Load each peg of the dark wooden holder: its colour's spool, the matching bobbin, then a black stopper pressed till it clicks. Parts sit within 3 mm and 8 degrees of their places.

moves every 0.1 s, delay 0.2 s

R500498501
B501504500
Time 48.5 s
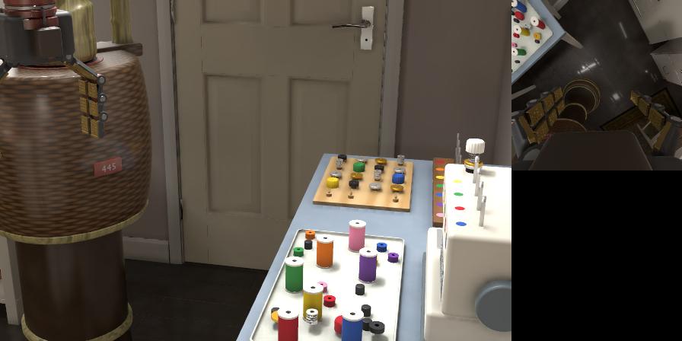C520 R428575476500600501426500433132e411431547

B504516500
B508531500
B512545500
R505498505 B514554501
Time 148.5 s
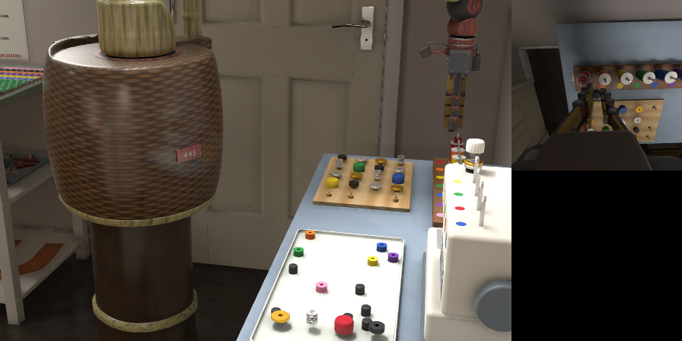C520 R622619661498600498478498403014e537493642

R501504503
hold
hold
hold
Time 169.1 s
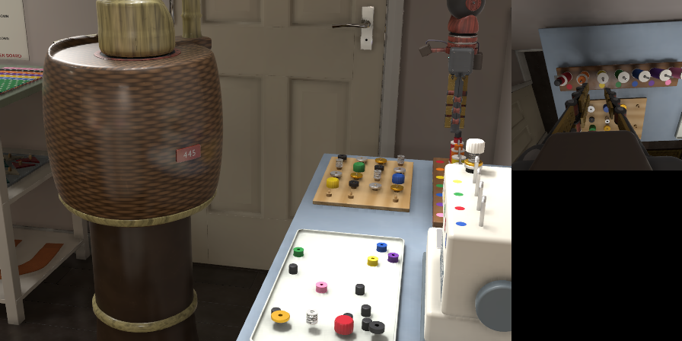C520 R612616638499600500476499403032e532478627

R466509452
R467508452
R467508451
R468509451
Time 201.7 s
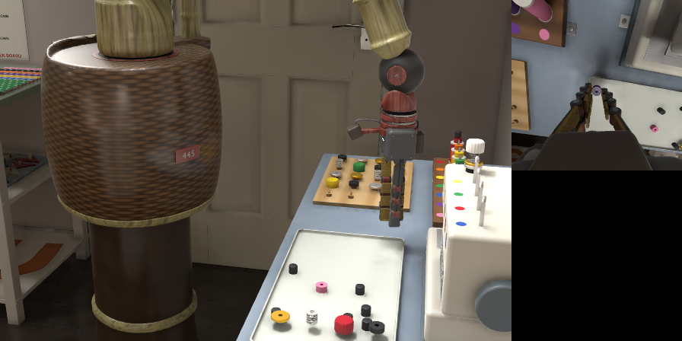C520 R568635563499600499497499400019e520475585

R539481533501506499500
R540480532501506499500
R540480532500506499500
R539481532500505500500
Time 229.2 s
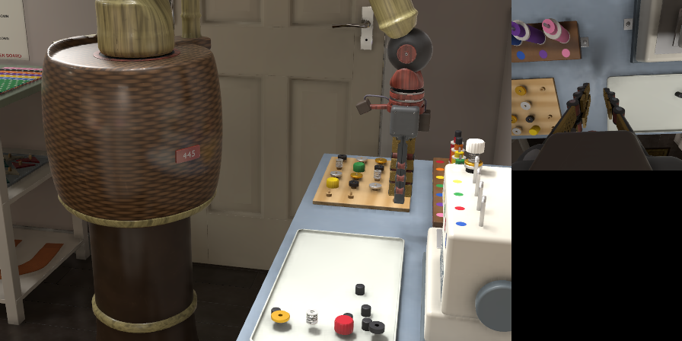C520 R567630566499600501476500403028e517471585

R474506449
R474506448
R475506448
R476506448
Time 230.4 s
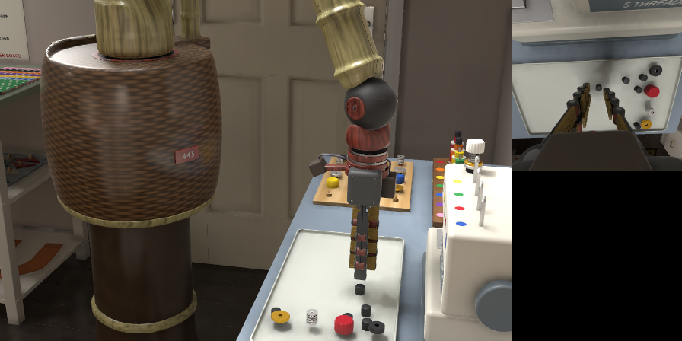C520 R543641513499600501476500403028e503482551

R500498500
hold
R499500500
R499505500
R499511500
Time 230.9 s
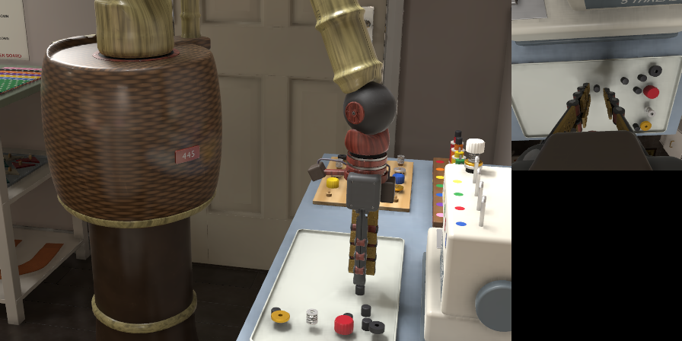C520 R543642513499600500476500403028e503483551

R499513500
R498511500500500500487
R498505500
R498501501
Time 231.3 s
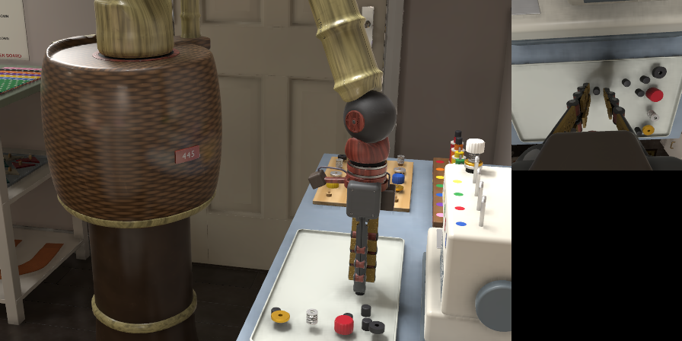C520 R543646512499600500476500403028e504487550

R499499501
hold
hold
R499498500500500500484
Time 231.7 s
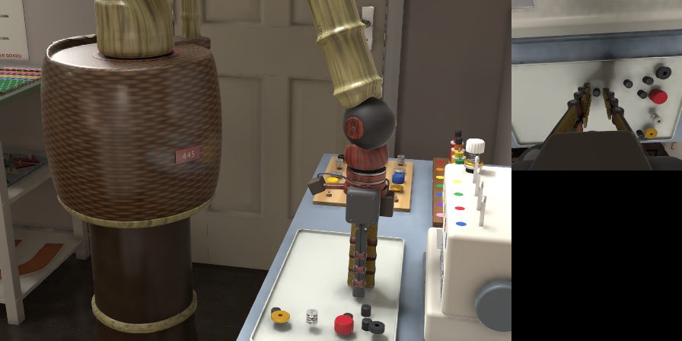C520 R543648513499600500476500403020e505488550

hold
hold
hold
hold
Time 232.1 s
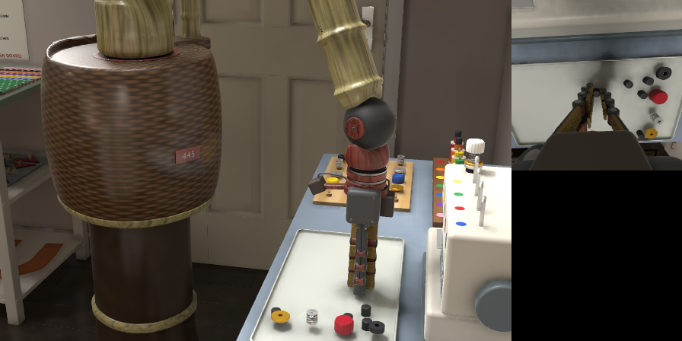C520 R543648513499600500476500403014e505488550

hold
hold
hold
R502496511
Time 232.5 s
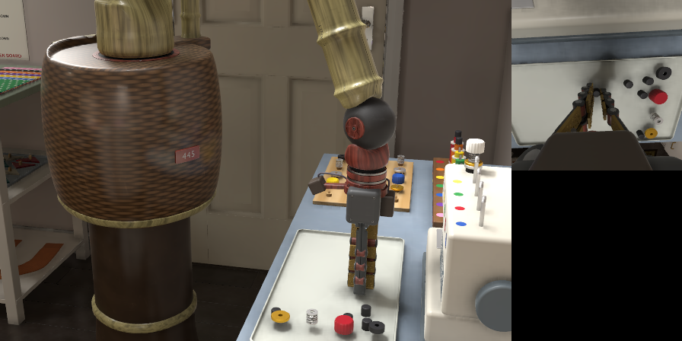C520 R543648513499600500476500403013e505488550

R506494524
R512490539
R517488548
R520486554
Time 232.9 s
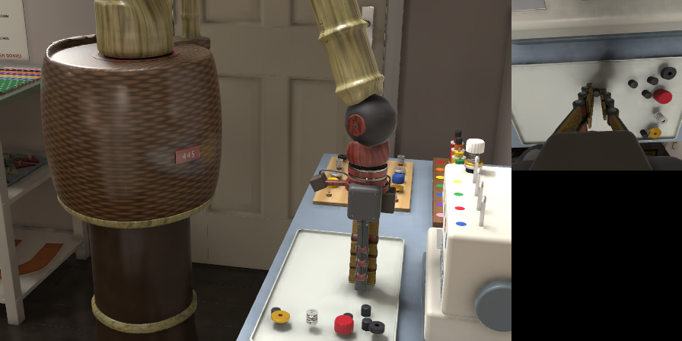C520 R545646519499600500476500403013e507485555

R522487554
R523486553
R524487552
R526486551501500499500
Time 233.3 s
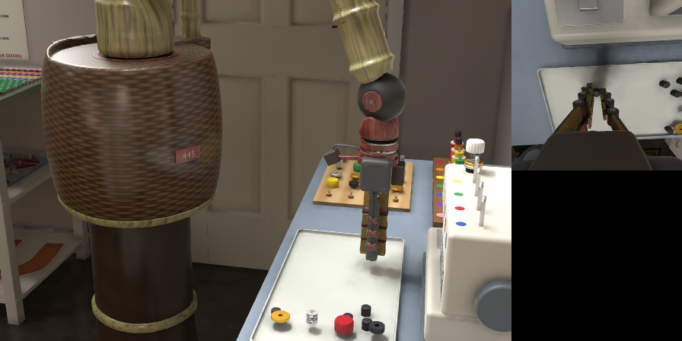C520 R554642540499600499476499403013e513479569

R527487551
R528486551
R529487551
R529486550
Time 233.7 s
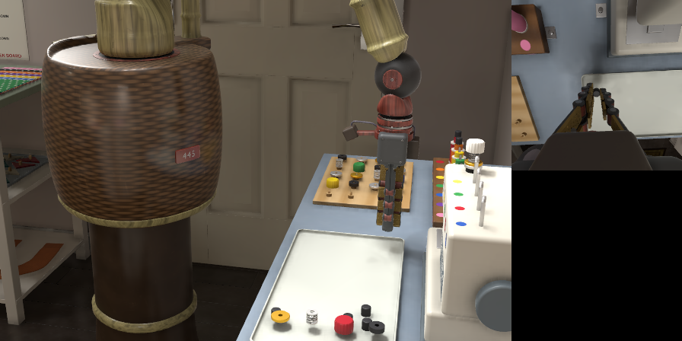C520 R565637561499600499476499403013e519475583

R530486549
R531486548
R532487549
R532486548
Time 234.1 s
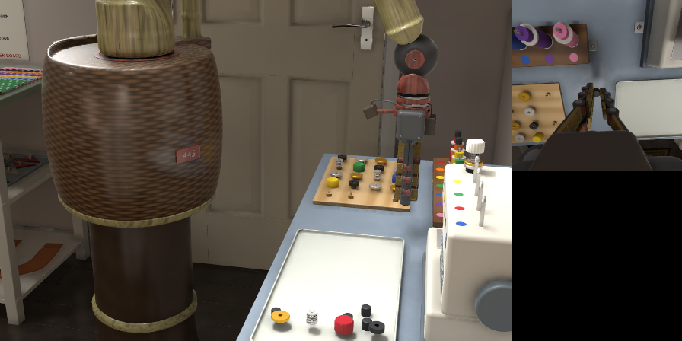C520 R578632581499600499476499403013e524474597

R533486548
R532486547
R532486548
R533486547
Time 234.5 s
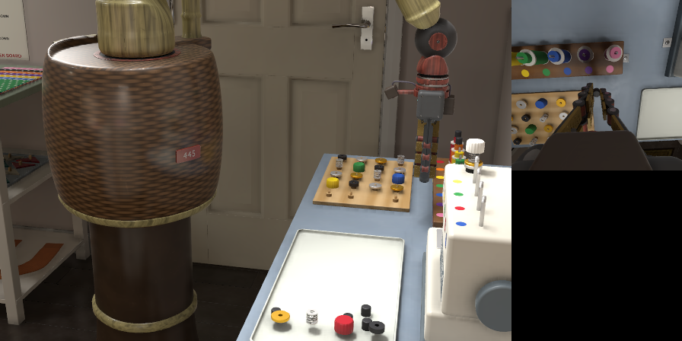C520 R592627601499600499476499403013e528475609

R532486547
R532486547
R531487546
R528490541
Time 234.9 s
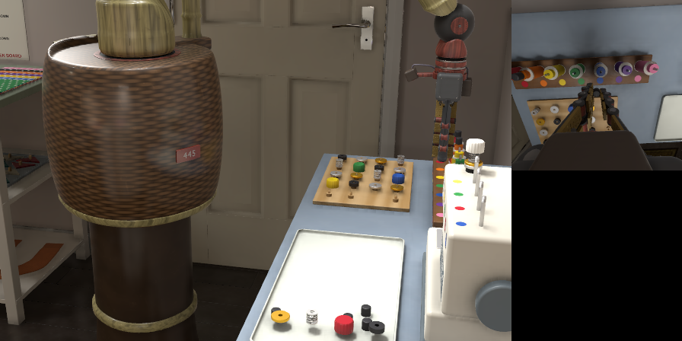C520 R605622620499600499476499403013e532479620

R523493534
R515499523
R507504513
R502504505
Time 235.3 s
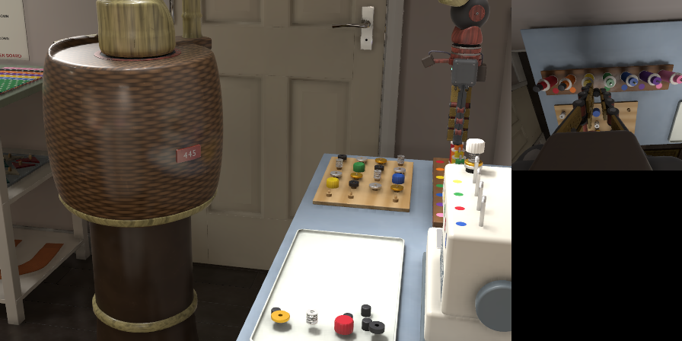C520 R617619636499600499476499403013e535484628

hold
hold
hold
hold
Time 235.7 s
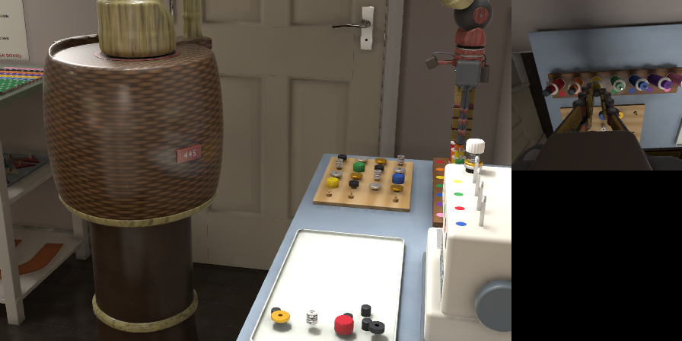C520 R618621638499600499476499403013e536486629

R499500500
R499501500
R498502500
R498502500
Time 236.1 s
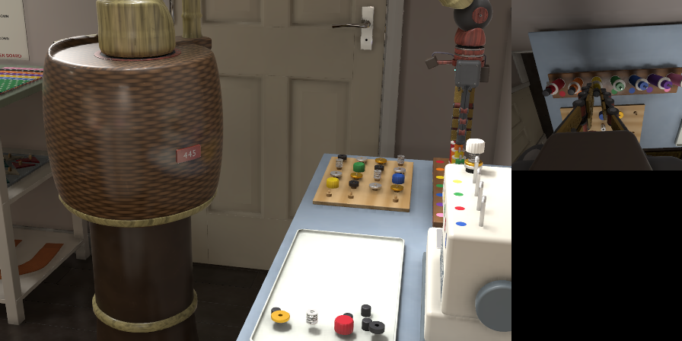C520 R618622638499600499476499403013e536487629

R498502500
R498502500
R499502500
R498502500
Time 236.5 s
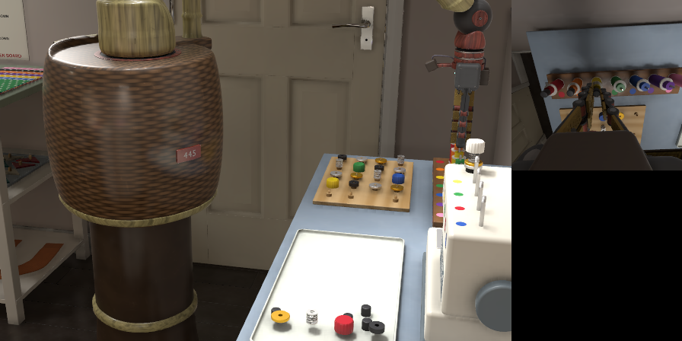C520 R618623638499600499476499403013e536488629

hold
R498499500
R499498500
hold
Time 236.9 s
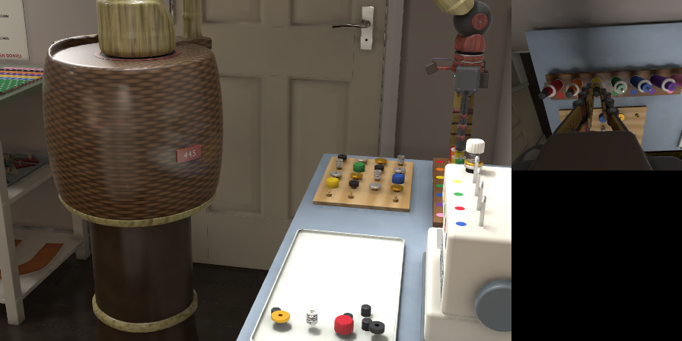C520 R618625638499600499476499403013e537488629

R498498500
R497503500
R496508500
R495511500
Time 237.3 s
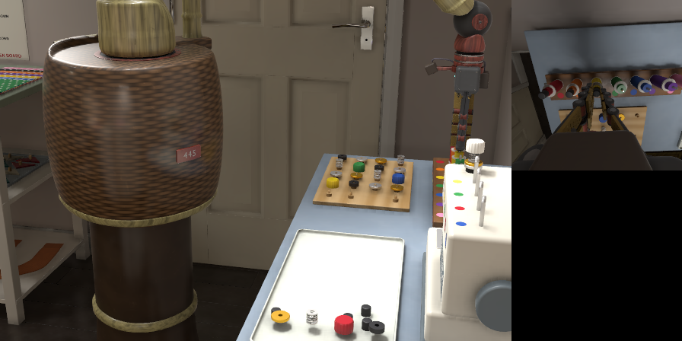C520 R618625638499600499476499403013e537489629

R494515500
R493517500
R493518500
hold
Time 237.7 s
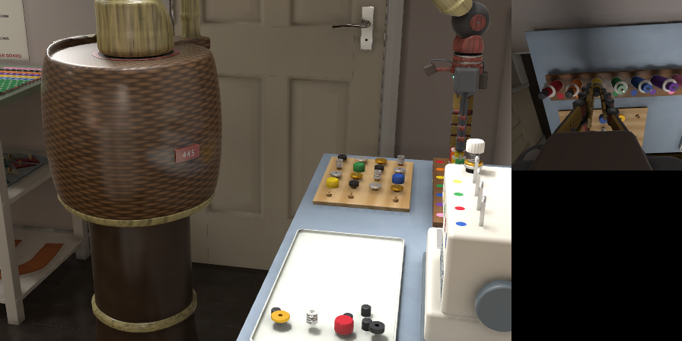C520 R618625638501600499476500403013e537490629

R493517500
R495511500
R497505500
R498500500
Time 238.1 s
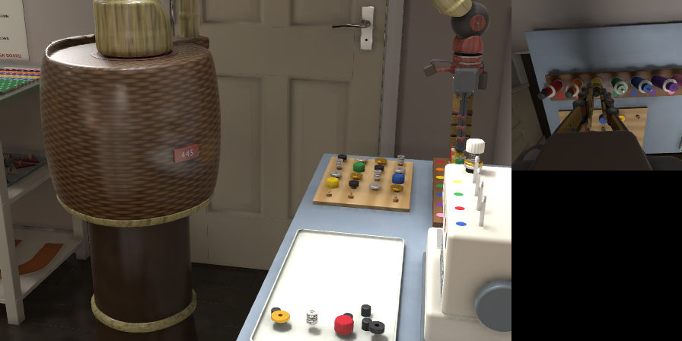C520 R618625638500600499476500403013e537490629

R498496500
R499495500
hold
hold
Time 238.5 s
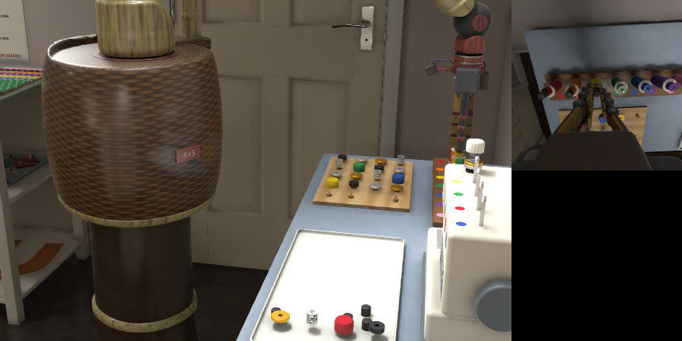C520 R618625638499600499476499403013e537489629

R499495500500500500512
hold
hold
hold
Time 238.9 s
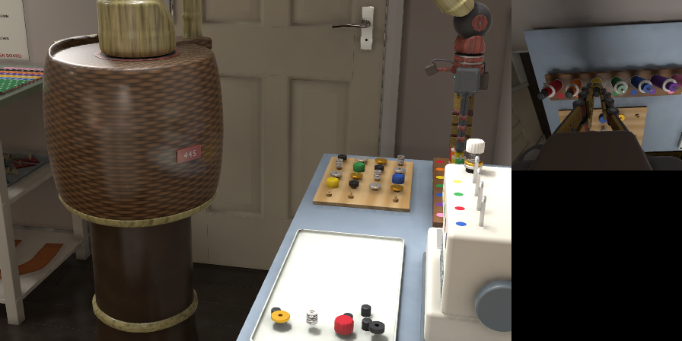C520 R618625638499600499476499403013e537489629

R498497500
hold
hold
hold
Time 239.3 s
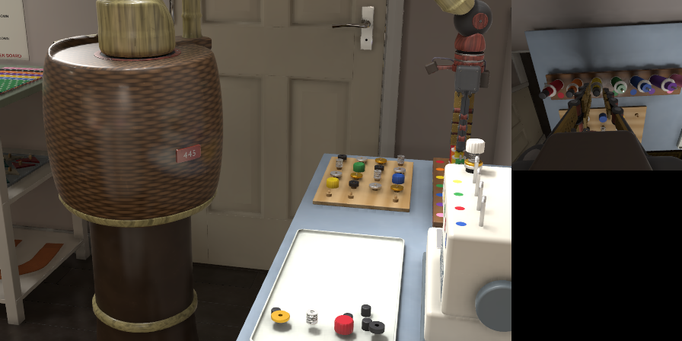C520 R618625638499600499476499403025e537489629

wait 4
R498498500
hold
hold
R498486500
R496476497
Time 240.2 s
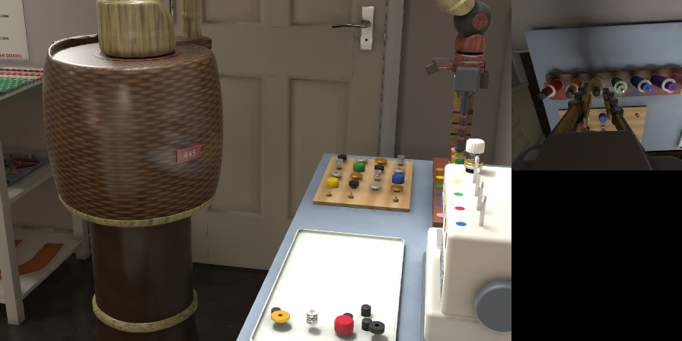C520 R618625638499600499476499403025e537489629

R485476484
R469489468500499500500
R461498458
R462502455
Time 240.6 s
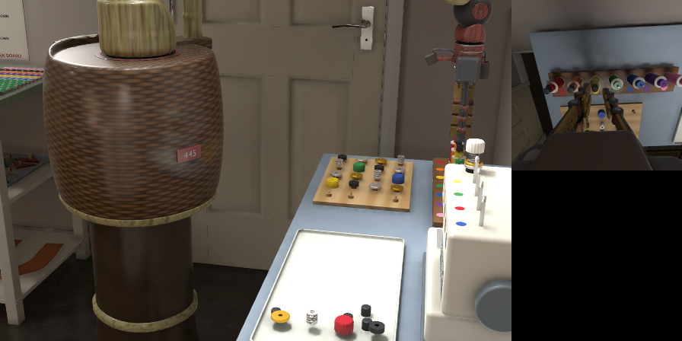C520 R614618634499600499476499403025e533479625

R462505455
R463507455
R464506454
R464506453499499500500
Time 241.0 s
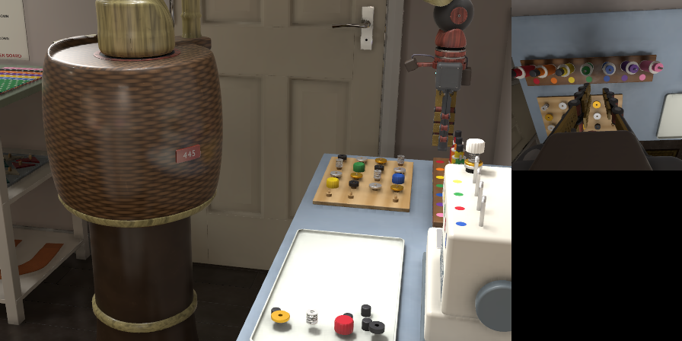C520 R599620616500600500477500403025e527472615

R464506452
R466506452
R468506451
R468506451500499501500
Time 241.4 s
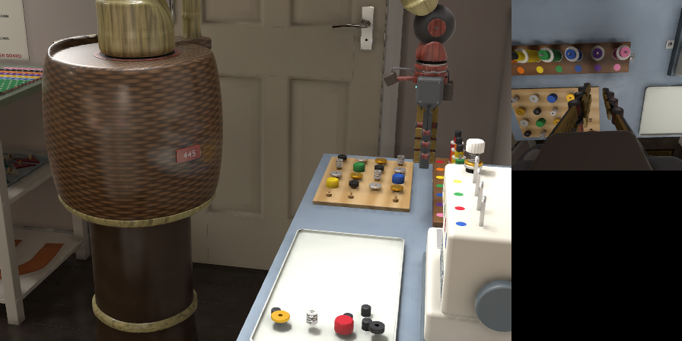C520 R585623596500600500478500402025e522469604

R469506450
R471506449
R470507449
R471506449499499500500
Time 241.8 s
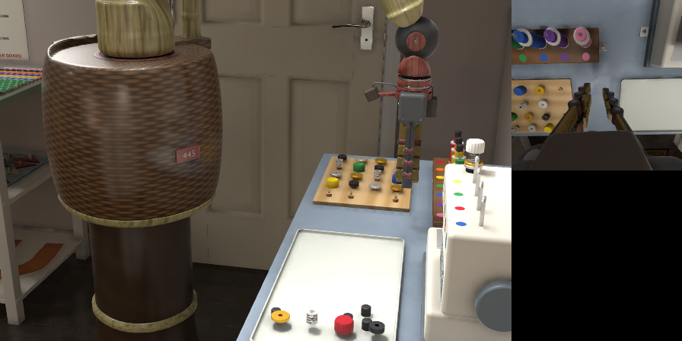C520 R573626576499600501479500402025e518468590

R474505448
R475506447
R476507446
R477506446
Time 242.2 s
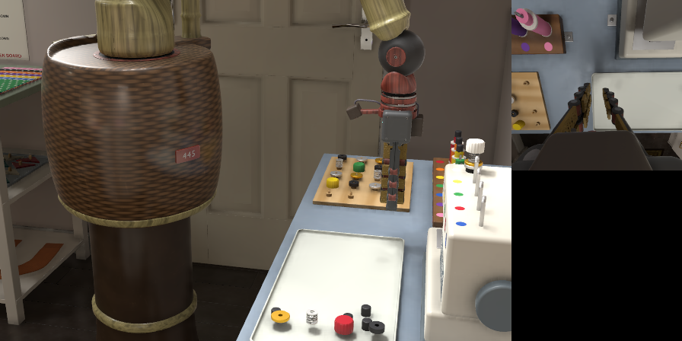C520 R562629555500600501480501402025e513470577

R479505446499499500500
R480506446
R481506445
R482506444
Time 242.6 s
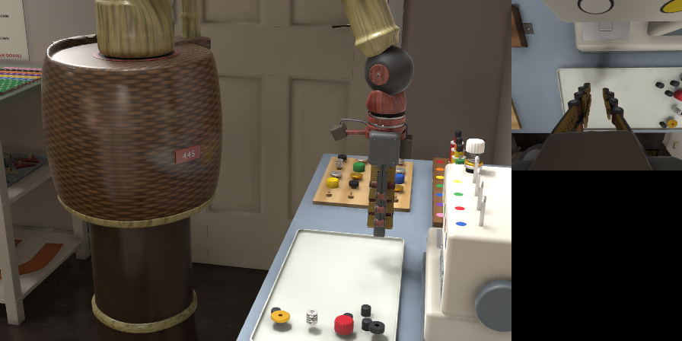C520 R553633533500600501481501402025e508474563

R484506444
R486506445499499500500
R487507452
R490507460
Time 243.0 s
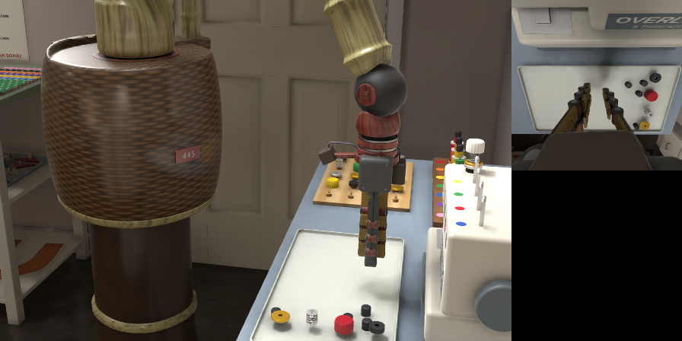C520 R546636511499600501481501402025e503481550

R493510475
R497509486
R499506496
R499501500
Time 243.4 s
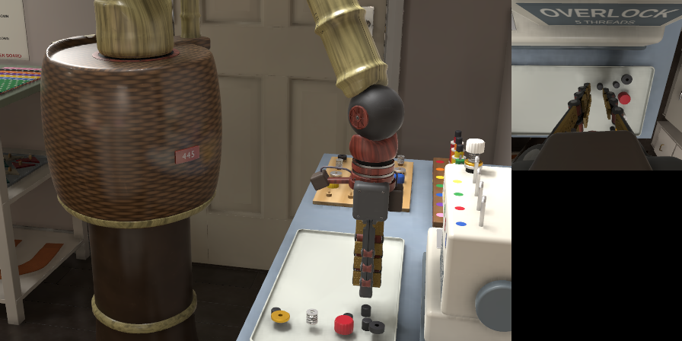C520 R543640496499600501482501402025e500488543

hold
hold
hold
hold
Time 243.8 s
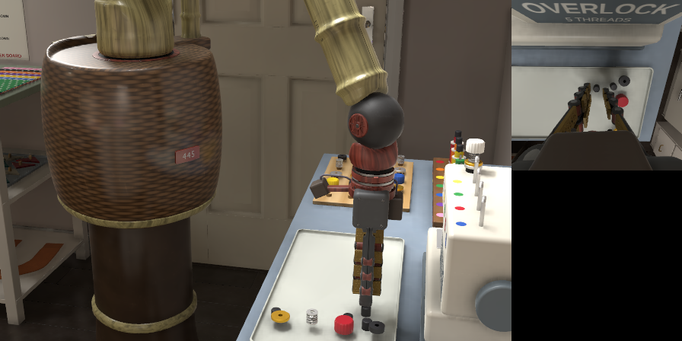C520 R543642495499600500482500402025e501489543

hold
R500498500
hold
hold
R499499501
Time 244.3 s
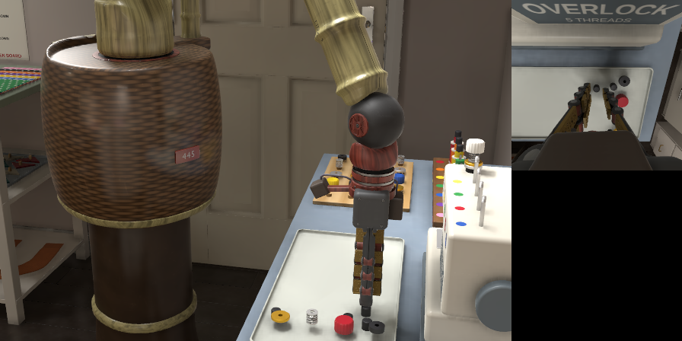C520 R543642495499600500482500402025e501489543

hold
R499502501
R499508500
R498513500
R498513500
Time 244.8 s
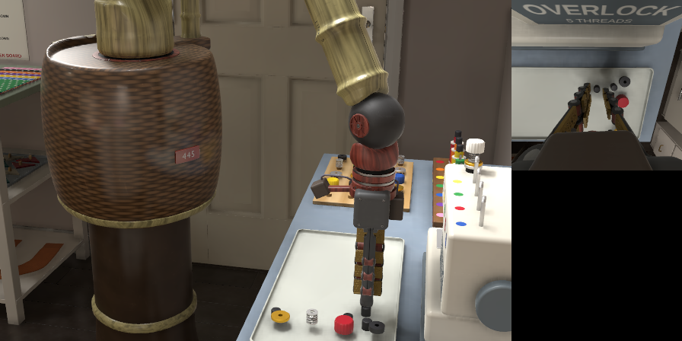C520 R543642496499600500482500402025e501490543

R499508500499500500490
hold
R499499501
hold
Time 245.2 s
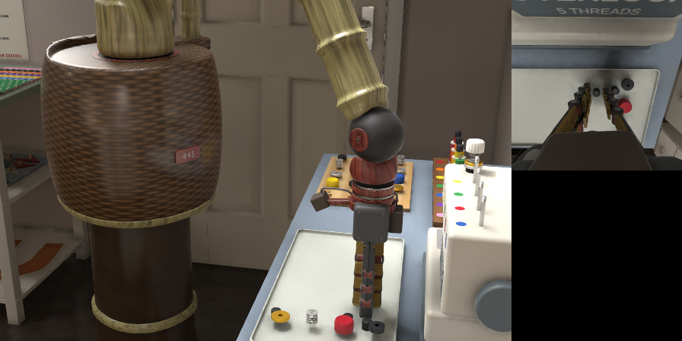C520 R543648495499600500482500402025e502494543

hold
R499499500500500500483
hold
hold
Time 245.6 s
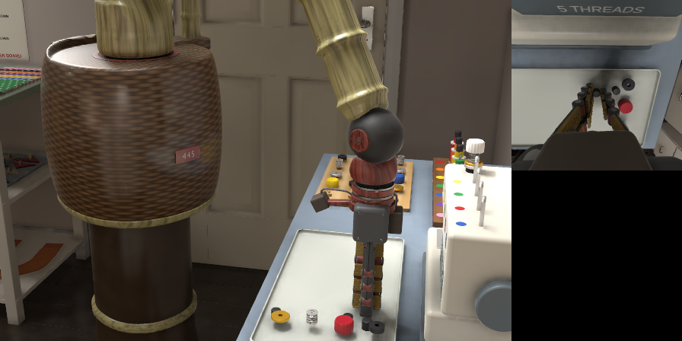C520 R543648496499600499482499402015e502494543

hold
hold
hold
hold
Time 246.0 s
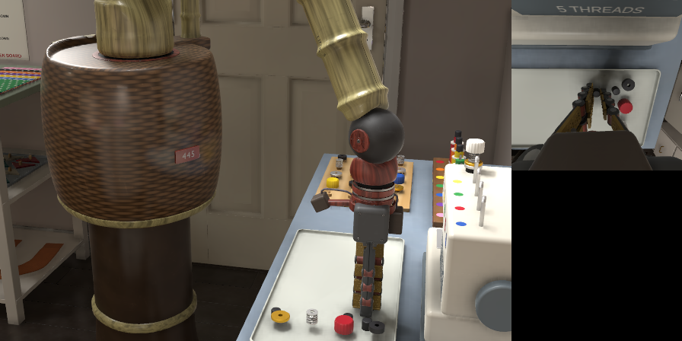C520 R543648495499600499482499402014e502494543

hold
R500497511
R502494523
R505490538
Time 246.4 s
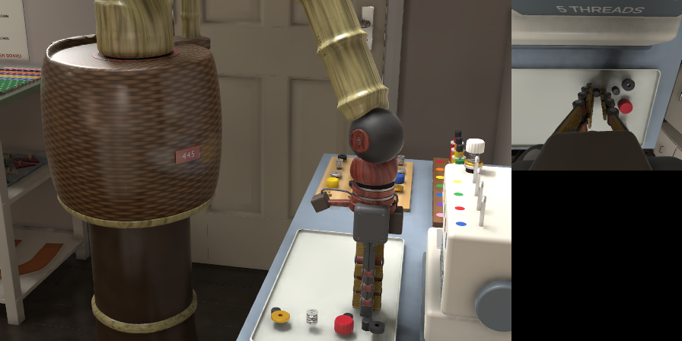C520 R543648496499600499482499402013e502493543

R507488547
R510488554501501500500
R512488555
R514487554
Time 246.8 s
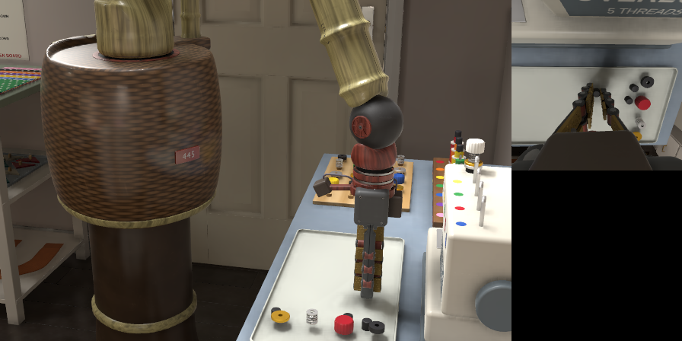C520 R546645512499600499482499402013e506485553

R515487553
R516487552
R518488552501501500500
R520487551
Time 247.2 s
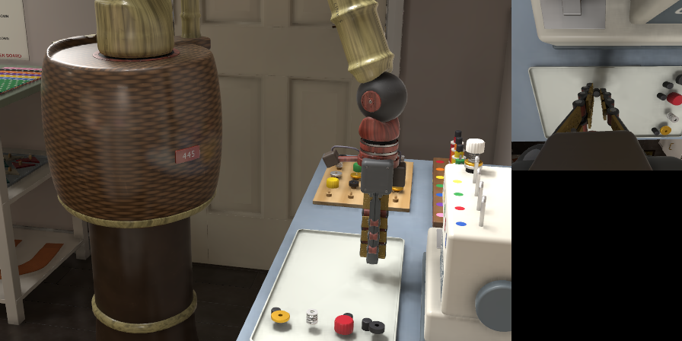C520 R552640533499600499481499402013e511478566

R521487551
R523487550501501499500
R524488549
R526487548
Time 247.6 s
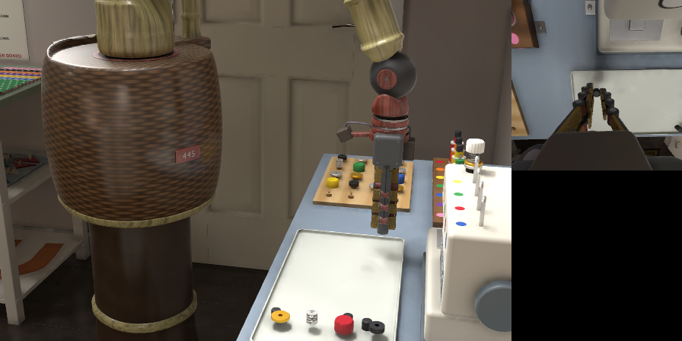C520 R561635554499600499480499402013e516474579

R527487548
R529487547
R530487546501501500500
R531487545
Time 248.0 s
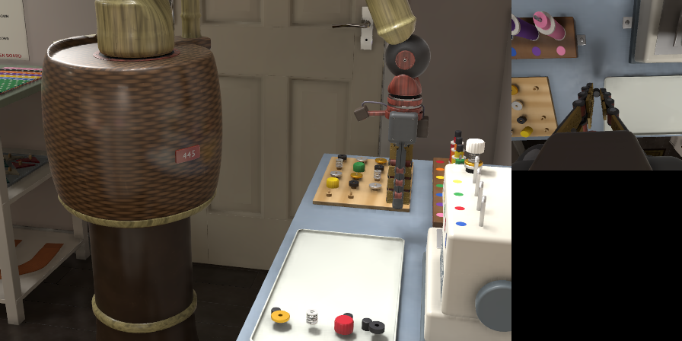C520 R572631574499600499479499402013e521472593

R532487545
R534487544
R534488543
R535487542
